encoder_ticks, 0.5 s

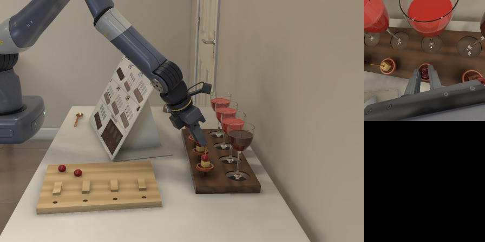R joints 21 59 71 39 34 105, 664 -148 907, 46 20 -86, 40 -92 1, 20. Torso joints 570. Base. Camera 500 -1331 1348, 9 95 -31, 100 -8 3
2287,2718,2855,2494,2430,3247,20,570,0,0,2048

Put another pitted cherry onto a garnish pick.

2319,2639,2953,2516,2445,3181,35,570,0,0,2048
